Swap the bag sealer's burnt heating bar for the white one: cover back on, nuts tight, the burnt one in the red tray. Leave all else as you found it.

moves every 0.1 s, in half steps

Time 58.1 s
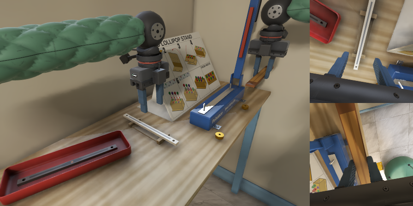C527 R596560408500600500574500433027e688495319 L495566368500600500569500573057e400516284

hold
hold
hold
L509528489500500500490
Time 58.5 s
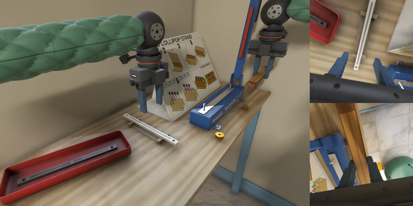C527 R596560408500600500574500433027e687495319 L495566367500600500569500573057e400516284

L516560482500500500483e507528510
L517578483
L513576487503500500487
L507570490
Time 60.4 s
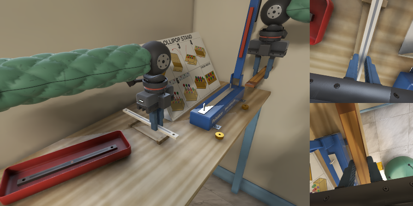C527 R596560408500600500574500433027e687495319 L498580364500600500569500573015e400522284

R500496497 L528422478500508500500e511474511
L551430464500512500500e524470521
L567450451500516500500
L572452448500518500500
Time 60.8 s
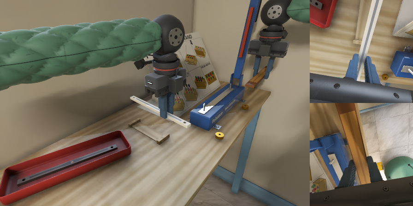C527 R596561408500600500574500433027e687496319 L507567357500600500574500567015e403515287

L577454452500522500500
L581456462500530500500
L579466489500542500500
L575480527500556500500e568500557
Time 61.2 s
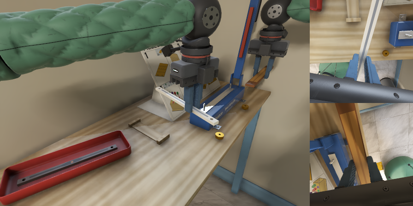C527 R596560408500600500574500433027e687495319 L524559350499600500587500549015e412512294

L565496557499566499500e570508557
L550506577500570500500e569514553
L542512585501570499500e568520549
L540510589501568499500
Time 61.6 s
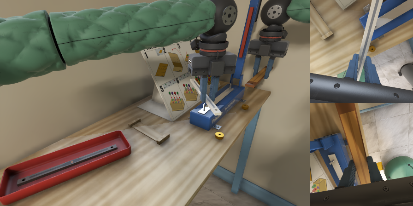C527 R596561408500600500574500433027e687495319 L536560365500600499600500502015e426512304

L542510588503568500500
L540512587503568500500
L539514585503566500500
L535516581501564499500e576518537
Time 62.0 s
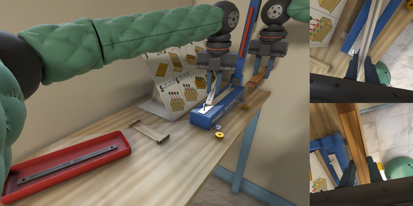C527 R596560408500600500574500433027e687495319 L545563384500600499589500454015e441516313

L528524565501552499500
L514534537503530500500
L504532516503512500500
hold
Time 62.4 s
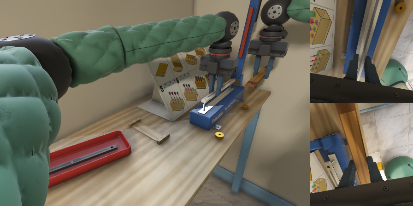C527 R596560408500600500574500433027e687495319 L550569393500600500574500433015e449519317

hold
hold
hold
L497498497
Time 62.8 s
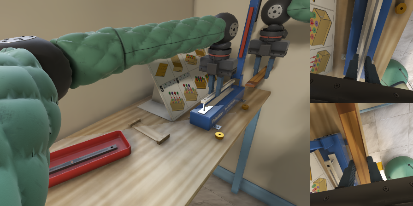C527 R596560408500600500574500433027e687495319 L550570393500600500574500433015e449519317

L497500497
L497502497
L499506499
L499508499
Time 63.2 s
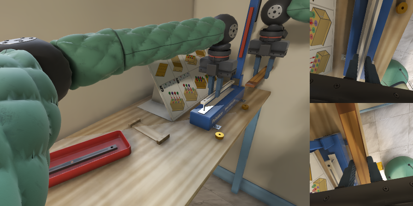C527 R596560408500600500574500433027e687495319 L550571393500600500574500433015e448520317

L500508497
L499506496
L497506497
L499508499
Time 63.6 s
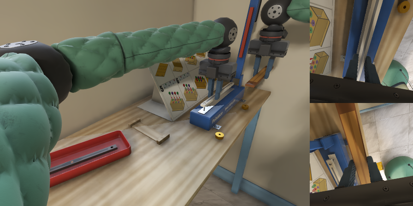C527 R596560408500600500574500433027e687495319 L550573393500600500574500433015e448521317

L499508499
L499508499
L499506499
L500506497
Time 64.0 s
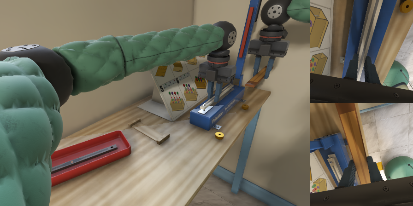C527 R596560408500600500574500433027e687495319 L550575393500600500574500433015e448522317

L500506497
L497508497
L497508497
L499504499
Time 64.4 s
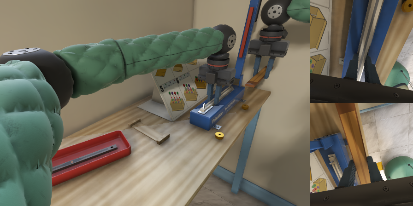C527 R596560408500600500574500433027e687495319 L549578393500600500574500433015e448524317

L500500497
hold
hold
hold
L499498499500500500521
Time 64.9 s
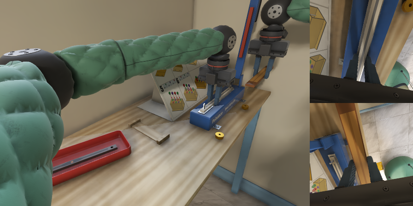C527 R596560408500600500574500433027e687495319 L550578393500600500574500433015e448524317

hold
hold
hold
hold
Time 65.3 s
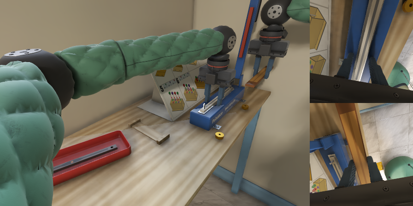C527 R596560408500600500574500433027e687495319 L550578393500600500574500433036e448524317

hold
Re487510510 L499480496e510494504
L499454496e513478504
L497436483500488500503
L495442455500466500500
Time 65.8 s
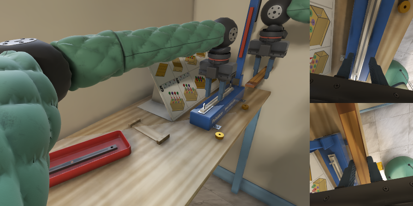C527 R596561408500600500574500433027e687496319 L550571392500600500576500435036e448519316

R480496494e477500517 L493456431501448499508
R449502488e459500527 L492480415500440500500
R421506485e442504535 L489494407500434500504
R407510482e429508539 L491504405499432499500
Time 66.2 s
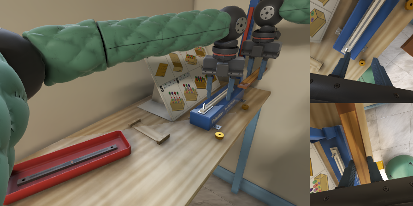C527 R587561406500600500574500433027e682494322 L548566376500600501596501472048e439516312

R400510481500498500500e423506539 L492512415499434499500
R398508480 L495536429499440499500
R403512481 L497552452500454500500
R407518482 L499554476499472501500
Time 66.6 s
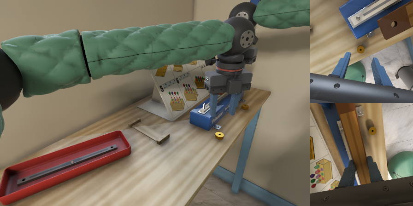C527 R567564403500600500575500434027e669494329 L547573361500600501599500514048e432519309

R431524487e438518528 L500538494497488500503
R463532491e456520521 L500518497499496499500
R490526496
R499512496
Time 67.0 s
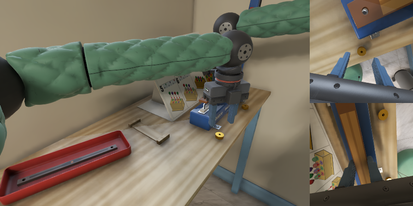C527 R557571402500600500575500434027e662497332 L546578361500600500598500520051e432522309

L501496499
hold
hold
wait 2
R499498499
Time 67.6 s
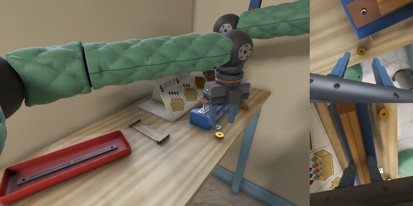C527 R557571402500600500575500434027e662497332 L547578361500600500598500520051e432522309

R499502499
R499506499
R500508497
R500506497
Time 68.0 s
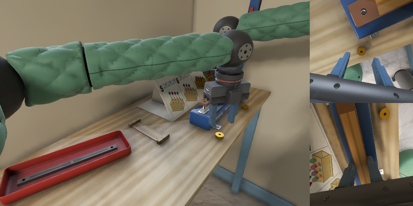C527 R557573402500600500575500434027e662498332 L547578361500600500598500520051e432522309

R500506497500502500500
R497508497
R499508499
R499508499
